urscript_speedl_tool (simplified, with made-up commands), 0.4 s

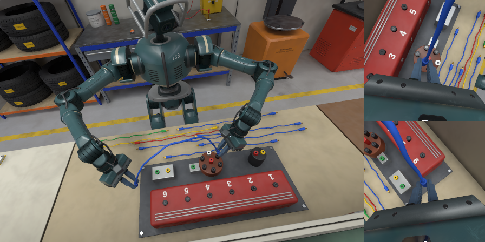R -236 630 225, 46 86 -21, -33 -5 -94, 14. L 119 644 357, -46 86 -19, -33 3 94, 14. Base. Camera 832, -6 76 64, 100 8 0

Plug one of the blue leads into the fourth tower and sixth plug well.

right: speedl(in_tool([0.153, 0.027, 0.156, 0.00, 0.46, 0.16]), a=5)
right: rq_move(255)
left: speedl(in_tool([0.000, -0.061, 0.074, 0.01, 0.46, -0.09]), a=5)
left: rq_move(254)
set_base([0.000, 0.000, 0.000])
